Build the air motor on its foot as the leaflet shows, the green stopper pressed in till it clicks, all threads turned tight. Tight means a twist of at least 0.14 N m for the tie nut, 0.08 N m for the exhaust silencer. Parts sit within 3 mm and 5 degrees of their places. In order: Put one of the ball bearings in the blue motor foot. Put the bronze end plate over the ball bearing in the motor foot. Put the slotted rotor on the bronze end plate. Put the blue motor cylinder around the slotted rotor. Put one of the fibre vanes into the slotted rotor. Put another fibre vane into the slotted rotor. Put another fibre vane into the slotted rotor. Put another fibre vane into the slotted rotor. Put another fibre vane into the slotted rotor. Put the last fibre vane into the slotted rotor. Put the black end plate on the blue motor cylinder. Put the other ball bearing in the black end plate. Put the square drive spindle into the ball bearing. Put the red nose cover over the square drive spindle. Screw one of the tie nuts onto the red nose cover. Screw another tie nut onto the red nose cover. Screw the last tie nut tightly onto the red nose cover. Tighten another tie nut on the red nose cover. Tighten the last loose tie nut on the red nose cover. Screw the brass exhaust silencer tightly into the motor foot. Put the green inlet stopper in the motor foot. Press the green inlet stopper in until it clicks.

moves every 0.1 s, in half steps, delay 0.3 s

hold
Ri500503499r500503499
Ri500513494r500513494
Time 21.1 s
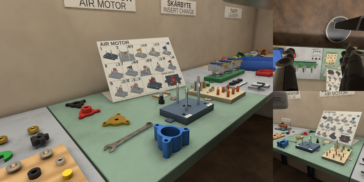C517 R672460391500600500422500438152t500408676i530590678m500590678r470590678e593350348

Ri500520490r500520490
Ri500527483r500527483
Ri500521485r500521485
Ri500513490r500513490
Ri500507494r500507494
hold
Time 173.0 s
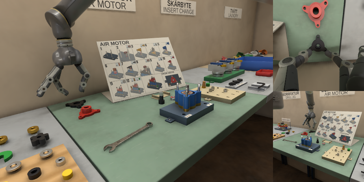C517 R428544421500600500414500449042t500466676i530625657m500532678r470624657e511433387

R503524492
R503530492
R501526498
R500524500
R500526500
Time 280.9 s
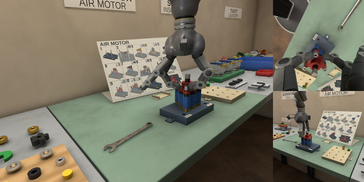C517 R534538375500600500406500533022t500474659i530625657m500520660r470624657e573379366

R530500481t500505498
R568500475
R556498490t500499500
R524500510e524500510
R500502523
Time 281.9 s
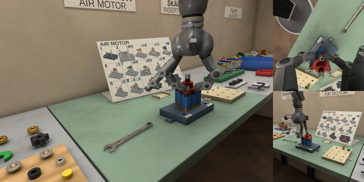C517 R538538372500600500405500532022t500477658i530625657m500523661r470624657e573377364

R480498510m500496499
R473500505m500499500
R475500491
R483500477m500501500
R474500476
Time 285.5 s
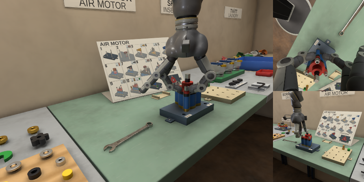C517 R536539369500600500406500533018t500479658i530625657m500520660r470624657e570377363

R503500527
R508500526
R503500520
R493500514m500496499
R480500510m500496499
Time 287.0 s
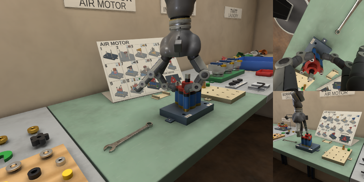C517 R529539372500600500406500533022t500475659i530625657m500520660r470624657e569379365

R525500513
R501502522
R495502526
R503500529
R509500529
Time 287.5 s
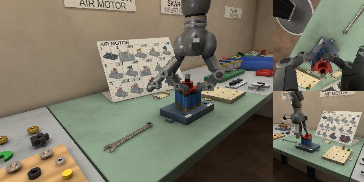C517 R539538370500600500406500533019t500478657i530625657m500520660r470624657e572376364

R503500520
R491500514m500496498
R480500510m500496498
R473500503m500499500
R476500490
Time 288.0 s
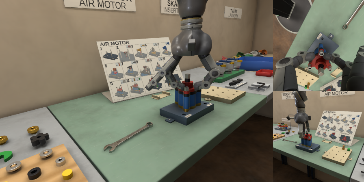C517 R539539376500600500406500533022t500477658i530625657m500523661r470624657e576378367

R483500477
R476500479t500502500
R469500487t500503500
R469500491t500504499
R484500490t500506498
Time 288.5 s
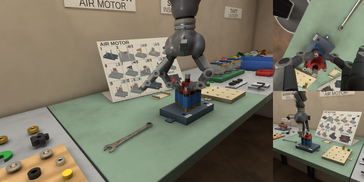C517 R534539375500600500406500533022t500475658i530625657m500520660r470624657e573379367

R530500481t500505498
R568500475t500502499
R556498490t500499500
R524500510
R501502522
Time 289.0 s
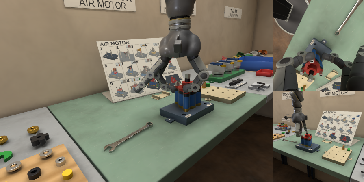C517 R532539371501600500406500533019t500478658i530625657m500520660r470624657e569378364

R495500526
R503500529
R510502531
R505502523
R495500515
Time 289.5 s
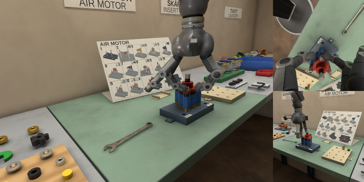C517 R538538371500600500405500532021t500477658i530625657m500521660r470624657e573377364

Rm500496499
Rm500498499
Rm500500499
Rm500501500
R497500501
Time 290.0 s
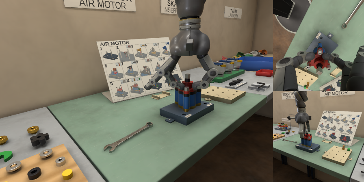C517 R538539377500600500406500533020t500477658i530625657m500521660r470624657e575379367

R486500504
R475500504
R479500493
R489500483e492500497
R486500480
R484500484t500503499
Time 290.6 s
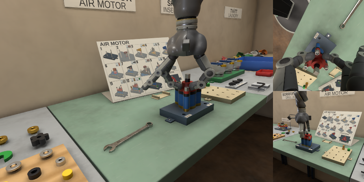C517 R535539377500600500406500533020t500477658i530625657m500521660r470624657e574379367

R488500485
R498500487t500504499
R510500495t500504499
R517500506t500502499
R516500514t500499500
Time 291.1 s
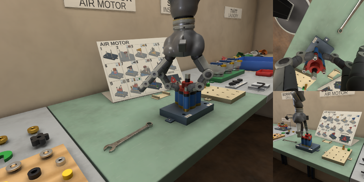C517 R532539372500600500406500533022t500475658i530625657m500521660r470624657e571379366

R512500515500494500500t500499500
R506500508500468500500
R501500503500442500500
R502500501500428500500
R500500500500430500500
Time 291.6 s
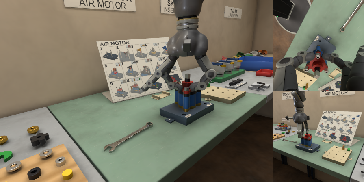C517 R536539374500600500405500531019t500478658i530625657m500521660r470624657e574379366

R500500500500458500500
hold
hold
Rt500504500m500496500
Rt500505500m500495500
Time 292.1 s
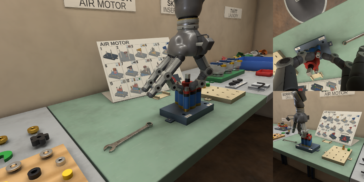C517 R536539374500600500403500477020t500477658i530625657m500521660r470624657e578380369

Rm500495500
Rt500499500m500495500
Rt500499500m500499500
Rt500507496i500498502m500488493r500497503
Rt500515491i500495505m500478485r500494505
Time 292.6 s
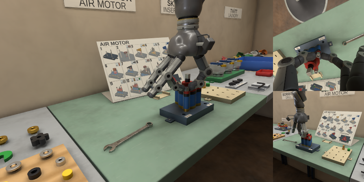C517 R536539374500600500403500477012t500480658i530625657m500516660r470624657e578380369

Rt500520487i500491507m500471478r500493506
R500500500500504500500t500519488i500492507r500492506
R500500500500526500500t500520488i500492506m500470479r500492506
R500500500500550500500i500492506r500492506e491496495
R500500500500560500500i500492505r500492505
R500500500500562500500i500493505r500492505
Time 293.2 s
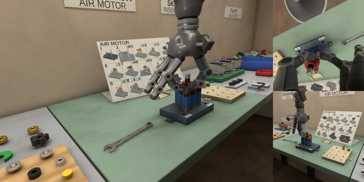C517 R536539374500600500402500481008t500482657i530616664m500514659r470616664e578380369

R500500500500562500500i500494504r500492505
R501500498500562500500r500492505
R500500500500562500500i500500499m500469478r500493504
R500500500498562499500i500501499r500496502
R500500500500562500500i500499500
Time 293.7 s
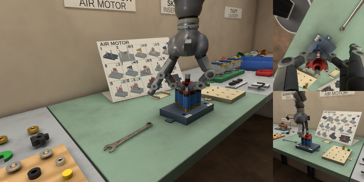C517 R536539374500600500407500538008t500483657i530605672m500514659r470604672e574378366

R500502500500558500500i500495503r500498500e485496488
R501502498500536500500
Ri500496502r500497501
hold
hold
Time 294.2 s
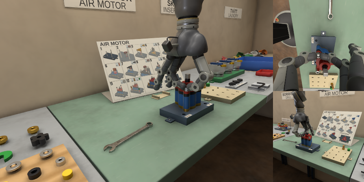C517 R536539374500600500442500581006t500484657i530602673m500513659r470597675e569377363

Rt500509495m500483491r500501500
Rt500499500i500501500m500499500
Rt500498500m500501500
R500502500500494500500t500497500m500502500
R502502501500458500500t500496500m500503500
R501502503500416500500t500495501i500507496m500505500r500508496
R499500502501398498500i500515490r500516491
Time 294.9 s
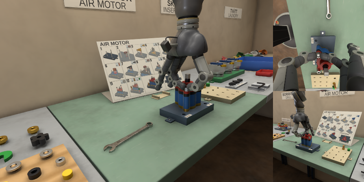C517 R536538374500600500443500582009t500483657i530600675m500515660r470596676e569377362

R500500500500396500500t500498501i500517489r500516490
R500500500500398500500i500515488r500515490e534512525
R500500500500404500500i500511491r500513490
R500500500500440500500r500510492
Ri500504497
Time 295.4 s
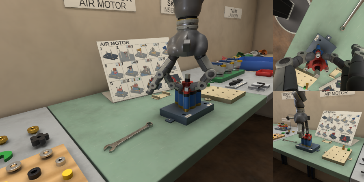C517 R536539375500600500403500524019t500478657i530613667m500520660r470610668e574379367

Rr500503497
Ri500501499
Rt500504500m500496500r500501499
Rt500505500m500495500
Rm500495500
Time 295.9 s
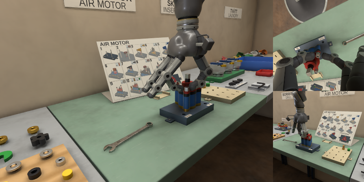C517 R536539374500600500402500478020t500477658i530625657m500520660r470624658e578381369

Rt500504500m500495500
Rt500498500m500495500
Rt500502498i500502498m500494497r500499501
Rt500510493i500499501m500483489r500494505
Rt500518488i500496503m500473480r500493506
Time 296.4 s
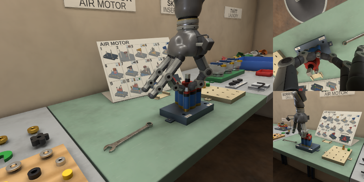C517 R536539374500600500402500479010t500481658i530622660m500515660r470625657e578380369

R502498501500504500500t500519488i500493506m500471479r500492506
R500498500500526500500t500520488i500492506m500470478r500492506
R500498500500550500500i500492506r500492506
R500498500500560500500t500519489i500492505r500492505
R500498500500562500500i500493504r500492505
